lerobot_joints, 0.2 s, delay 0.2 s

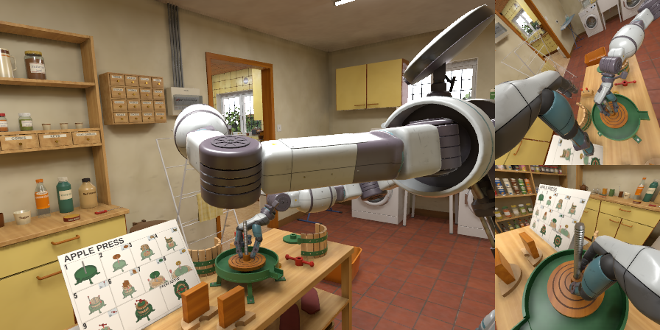R joints 80 16 -79 86 -117 44 -141, 675 259 118, -28 39 -88, 79 61 2, 12, tips 22 35 153, 23 80 155, 9 56 79. L joints 104 71 -71 101 105 -69 -24, 680 368 426, 0 0 -100, -61 79 0, 119, tips 21 14 152, 33 -129 154, 9 -130 154. Torso joints 502. Camera -216 1003 628, 75 -65 -14, -66 -75 -5
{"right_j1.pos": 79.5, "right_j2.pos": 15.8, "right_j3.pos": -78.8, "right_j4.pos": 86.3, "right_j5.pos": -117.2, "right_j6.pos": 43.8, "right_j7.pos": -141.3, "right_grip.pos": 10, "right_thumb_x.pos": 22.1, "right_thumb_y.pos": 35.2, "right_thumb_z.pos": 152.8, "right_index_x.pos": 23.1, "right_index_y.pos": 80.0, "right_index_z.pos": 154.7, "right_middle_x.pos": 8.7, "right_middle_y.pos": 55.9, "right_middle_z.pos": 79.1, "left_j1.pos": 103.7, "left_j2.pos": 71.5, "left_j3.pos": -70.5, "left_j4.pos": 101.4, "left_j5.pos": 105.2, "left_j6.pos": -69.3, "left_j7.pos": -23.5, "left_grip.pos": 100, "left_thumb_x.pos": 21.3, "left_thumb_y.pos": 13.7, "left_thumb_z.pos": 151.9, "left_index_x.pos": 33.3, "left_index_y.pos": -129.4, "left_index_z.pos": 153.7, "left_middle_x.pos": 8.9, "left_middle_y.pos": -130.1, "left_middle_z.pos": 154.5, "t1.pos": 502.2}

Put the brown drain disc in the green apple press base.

{"right_j1.pos": 79.0, "right_j2.pos": 15.6, "right_j3.pos": -79.1, "right_j4.pos": 85.7, "right_j5.pos": -117.6, "right_j6.pos": 43.1, "right_j7.pos": -141.6, "right_grip.pos": 0, "right_thumb_x.pos": 22.8, "right_thumb_y.pos": 39.7, "right_thumb_z.pos": 151.8, "right_index_x.pos": 23.6, "right_index_y.pos": 74.5, "right_index_z.pos": 153.1, "right_middle_x.pos": 8.7, "right_middle_y.pos": 55.1, "right_middle_z.pos": 79.7, "left_j1.pos": 103.7, "left_j2.pos": 71.5, "left_j3.pos": -70.5, "left_j4.pos": 101.4, "left_j5.pos": 105.2, "left_j6.pos": -69.3, "left_j7.pos": -23.6, "left_grip.pos": 100, "left_thumb_x.pos": 21.4, "left_thumb_y.pos": 13.5, "left_thumb_z.pos": 151.9, "left_index_x.pos": 33.4, "left_index_y.pos": -129.5, "left_index_z.pos": 153.7, "left_middle_x.pos": 8.4, "left_middle_y.pos": -130.1, "left_middle_z.pos": 154.5, "t1.pos": 502.3}
